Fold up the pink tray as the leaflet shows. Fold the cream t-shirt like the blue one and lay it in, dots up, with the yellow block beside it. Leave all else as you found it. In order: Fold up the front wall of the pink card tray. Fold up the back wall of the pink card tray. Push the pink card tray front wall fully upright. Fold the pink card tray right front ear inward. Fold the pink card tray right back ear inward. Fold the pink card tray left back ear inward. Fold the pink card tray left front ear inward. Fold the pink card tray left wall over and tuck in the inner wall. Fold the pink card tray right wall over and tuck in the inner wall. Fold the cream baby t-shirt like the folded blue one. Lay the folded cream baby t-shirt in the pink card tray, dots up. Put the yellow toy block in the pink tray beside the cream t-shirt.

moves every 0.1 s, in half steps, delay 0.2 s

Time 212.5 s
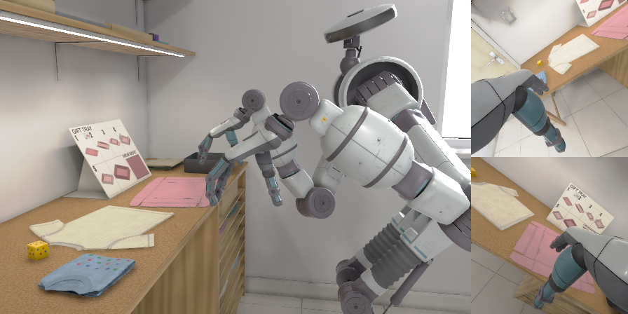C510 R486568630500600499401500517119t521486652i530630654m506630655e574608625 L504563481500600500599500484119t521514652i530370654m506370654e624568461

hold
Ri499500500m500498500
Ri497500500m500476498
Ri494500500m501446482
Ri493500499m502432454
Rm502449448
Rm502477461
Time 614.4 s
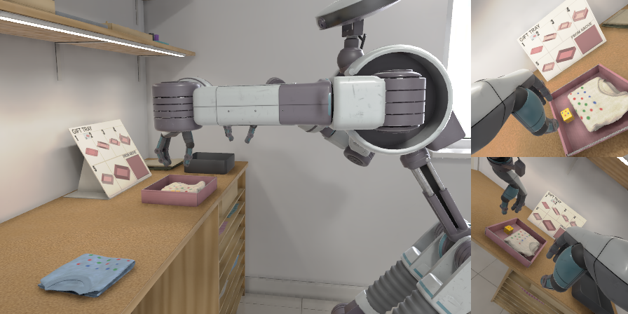C510 R504553675485599501401485507045t521525653i530591655m506591655e631566680 L446565617500600500597500477048t521477653i530408655m506408655e464511495

hold
Rt500499500i500501500m500501500 L505496478t500501500i500499500m500499500
Rt500496500i500504500m500504500 L506490454t500504500i500495500m500495500
Rt500492500i500508500m500508500 L506484438500498500500t500508500i500492500m500492500e492488440
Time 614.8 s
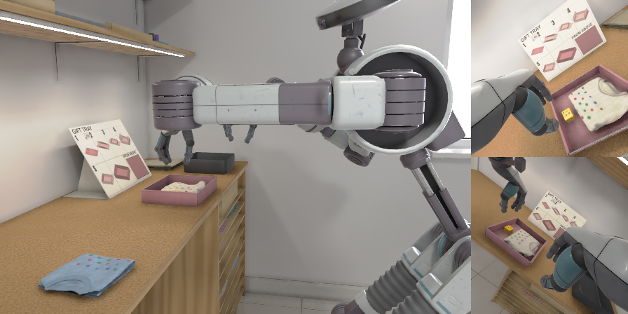C510 R504553676485599501401485507045t521525653i530591655m506591655e631566680 L446565617500600500597500477048t521477653i530408655m506408655e464511494

Rt501490500i500510500m500510500 L507482432500498500500t500510500i500490500m500489500e493484438
Rt501488500i500511500m500511500 L508482428498498501500t500511500i500489500m500489500e495486437
Rt500488500i500511500m500511500 L512482426498498501500t500512500i500489500m500489500e497490433
Rt500488500i500511500m500511500 L512482423498498501500t500512500i500489500m500489500e498490429
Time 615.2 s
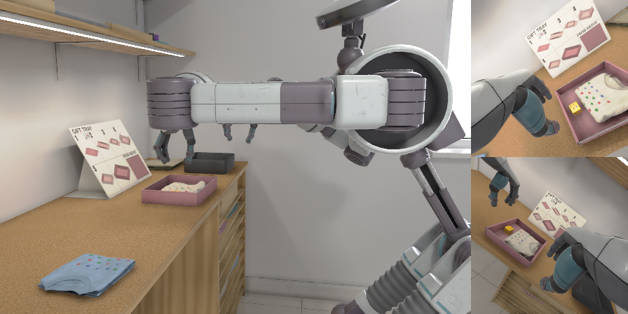C510 R504552675485599501401485507059t521519653i530598655m506598655e631566680 L448562606499600500597501478062t521483653i530400655m506400655e463509484

Rt500488500i500511500m500511500 L509480420500498500500t500512500i500489500m500489500e502490426
Rt500488500i500511500m500511500 L508482418500498500500t500512500i500489500m500489500e503490422
Rt500488500i500511500m500511500 L506482420500498500500t500512500i500489500m500489500e506490422
Rt500489500i500511500m500512500 L505488421498498501500t500511499i500490500m500488500e509494426
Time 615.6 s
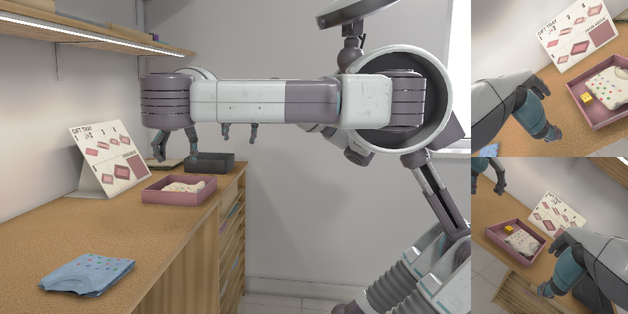C510 R504553676485599501401485507087t521504653i530612655m505612655e631566680 L450558590498600501598502479090t521497653i530387655m506387655e463508469

Rt500490499i500506500m500512500 L503488422498498501500t501509499m500490500e512494426
Ri500507499 L501492419i500495499e515496420
Rt500496499 L500494418500498500500e518498415
L500496418e522498420
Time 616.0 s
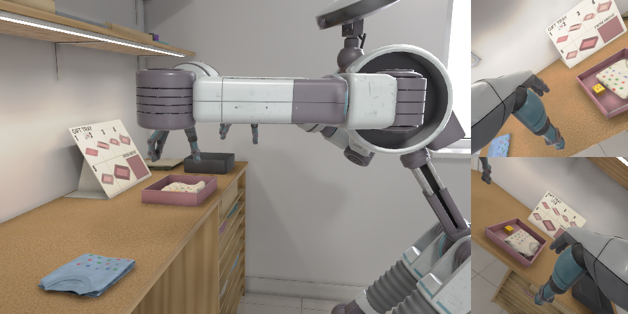C510 R504553676485599501401485507115t521490653i530626655m505626655e631566680 L452555574496600501598504480118t521511653i530373654m506372655e465506453

L498496419e525498414
L496496420498500501500e529496419
L498498419
L497498417498498501500
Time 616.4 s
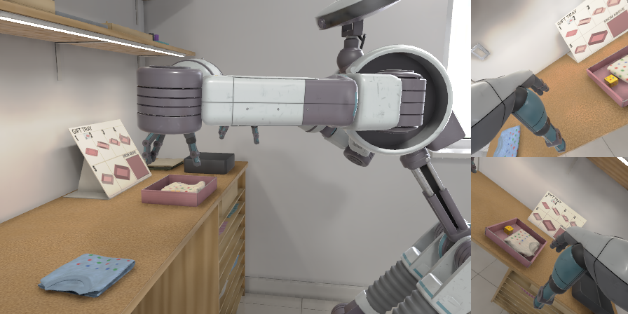C510 R504553675485599501401485507119t521486652i530630653m505630655e631566680 L451554554496600501598504481119t522514652i530370654m506370655e472506431

L497500417500498500500
L498496419501498502500e545498416
L498496419e549494418
L496496420e552498421
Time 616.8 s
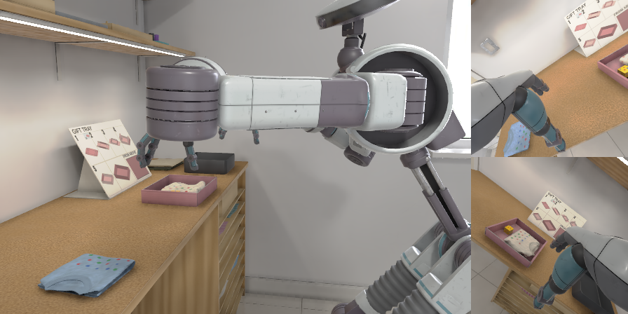C510 R504553675485599501401485507119t521486652i530630653m505630655e632566680 L451553537494600501598506482119t522514652i530370654m506370655e480506413

L498498422e554502424
L496498426498498501500e554500427
L497498430500498503500e553502438
L496496436e553502441
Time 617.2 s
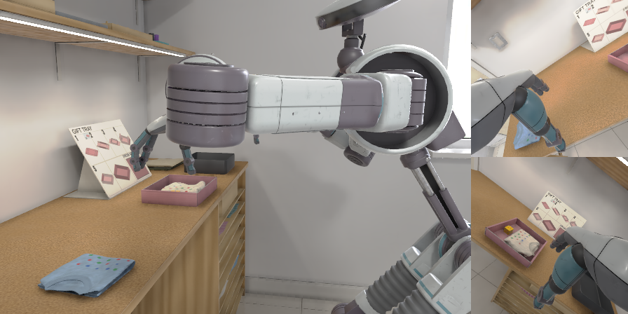C510 R504553675485599501401485507119t521486652i530630653m505630655e631566680 L451553520494600501598507482119t522514652i530370654m506370655e492506397

L498498444e547502451
L499496467
hold
hold
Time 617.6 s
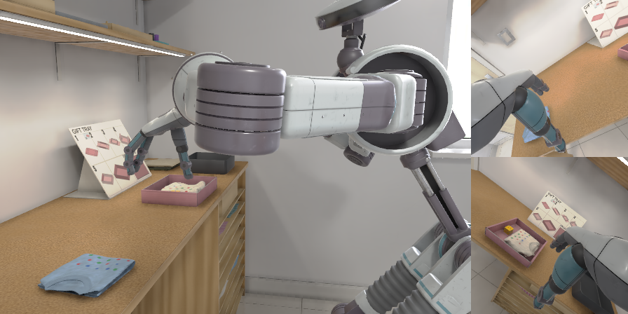C510 R504552675485599501401485507119t521486652i530630653m505630655e631566680 L450552508492600501598508483119t522514652i530370654m506370655e500507389

hold
hold
hold
L500500497
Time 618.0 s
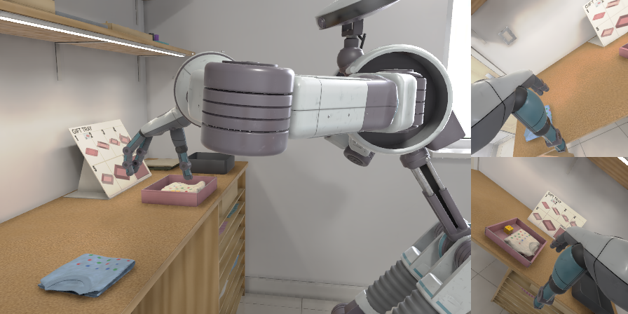C510 R504553676485599501401485507119t521486652i530630653m505630655e631566680 L450552507492600501598508483119t522514652i530370654m506370655e501507388

hold
hold
hold
hold
